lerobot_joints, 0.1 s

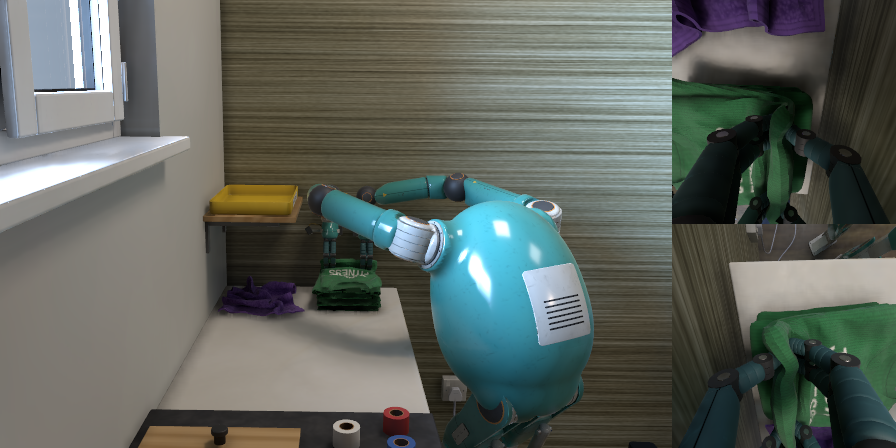R joints 127 23 -95 58 -63 80 88, 554 69 97, -8 4 -100, -86 50 9, 1, tips 0 -7 143, 12 11 146, -12 11 146. L joints 120 48 -95 63 -71 86 8, 619 172 100, -7 4 -100, 86 -51 -8, 3, tips 0 8 143, 12 -12 146, -12 -11 146. Torso joints 402. Base. Camera -1247 1226 702, 85 -49 -21, -50 -87 1
{"right_j1.pos": 126.7, "right_j2.pos": 22.7, "right_j3.pos": -95.5, "right_j4.pos": 57.8, "right_j5.pos": -63.2, "right_j6.pos": 80.3, "right_j7.pos": 87.6, "right_grip.pos": 1, "right_thumb_x.pos": 0.0, "right_thumb_y.pos": -7.1, "right_thumb_z.pos": 143.0, "right_index_x.pos": 11.5, "right_index_y.pos": 10.6, "right_index_z.pos": 145.7, "right_middle_x.pos": -11.5, "right_middle_y.pos": 11.2, "right_middle_z.pos": 145.6, "left_j1.pos": 120.0, "left_j2.pos": 48.1, "left_j3.pos": -94.7, "left_j4.pos": 63.2, "left_j5.pos": -71.3, "left_j6.pos": 86.0, "left_j7.pos": 7.8, "left_grip.pos": 2, "left_thumb_x.pos": 0.0, "left_thumb_y.pos": 8.2, "left_thumb_z.pos": 143.2, "left_index_x.pos": 11.5, "left_index_y.pos": -11.8, "left_index_z.pos": 146.2, "left_middle_x.pos": -11.5, "left_middle_y.pos": -11.0, "left_middle_z.pos": 146.1, "t1.pos": 402.0, "forward.pos": 0.0, "left.pos": 0.0, "turn_left.pos": 0.0}

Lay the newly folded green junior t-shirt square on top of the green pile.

{"right_j1.pos": 126.8, "right_j2.pos": 22.8, "right_j3.pos": -95.8, "right_j4.pos": 58.0, "right_j5.pos": -63.6, "right_j6.pos": 80.0, "right_j7.pos": 87.9, "right_grip.pos": 0, "right_thumb_x.pos": 0.0, "right_thumb_y.pos": 8.6, "right_thumb_z.pos": 134.7, "right_index_x.pos": 11.5, "right_index_y.pos": -4.1, "right_index_z.pos": 139.1, "right_middle_x.pos": -11.5, "right_middle_y.pos": -2.4, "right_middle_z.pos": 139.3, "left_j1.pos": 119.8, "left_j2.pos": 47.9, "left_j3.pos": -94.6, "left_j4.pos": 63.1, "left_j5.pos": -71.5, "left_j6.pos": 85.3, "left_j7.pos": 7.8, "left_grip.pos": 0, "left_thumb_x.pos": 0.0, "left_thumb_y.pos": -8.2, "left_thumb_z.pos": 134.6, "left_index_x.pos": 11.5, "left_index_y.pos": 3.6, "left_index_z.pos": 139.6, "left_middle_x.pos": -11.5, "left_middle_y.pos": 3.3, "left_middle_z.pos": 139.0, "t1.pos": 402.1, "forward.pos": 0.0, "left.pos": 0.0, "turn_left.pos": 0.0}
